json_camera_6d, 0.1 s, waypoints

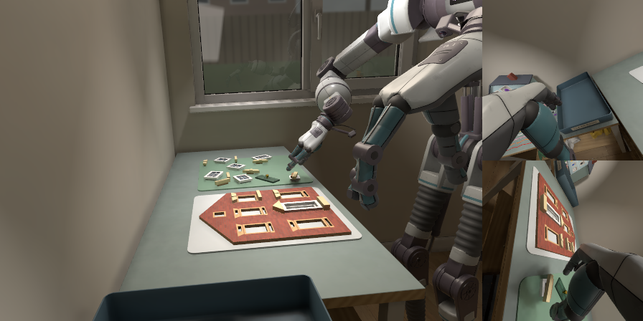R 208 13 1233, -42 72 55, -61 22 -76, 46, tips 22 13 153, 21 103 155, 8 54 93. L 206 23 396, 5 96 26, 95 -12 28, 119, tips 21 13 152, 30 -130 154, 6 -130 154. Base. Camera 418, -5 -96 -26
{"right": {"position": [0.208, 0.013, 1.233], "rotation": [0.675, 0.653, -0.344, -0.605, 0.223, -0.764], "gripper": 0.046, "thumb": [0.022, 0.013, 0.153], "index": [0.021, 0.103, 0.155], "middle": [0.008, 0.054, 0.093]}, "left": {"position": [0.206, 0.023, 0.396], "rotation": [-0.304, -0.237, 0.923, 0.952, -0.122, 0.282], "gripper": 0.119, "thumb": [0.021, 0.013, 0.152], "index": [0.030, -0.130, 0.154], "middle": [0.006, -0.130, 0.154]}, "base": [0.000, 0.000, 0.000]}

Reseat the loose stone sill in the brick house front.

{"right": {"position": [0.209, 0.014, 1.234], "rotation": [0.696, 0.667, -0.265, -0.533, 0.233, -0.813], "gripper": 0.046, "thumb": [0.021, 0.011, 0.153], "index": [0.021, 0.103, 0.155], "middle": [0.009, 0.054, 0.094]}, "left": {"position": [0.206, 0.024, 0.396], "rotation": [-0.303, -0.237, 0.923, 0.952, -0.122, 0.281], "gripper": 0.119, "thumb": [0.021, 0.013, 0.152], "index": [0.030, -0.130, 0.154], "middle": [0.006, -0.130, 0.154]}, "base": [0.000, 0.000, 0.000]}
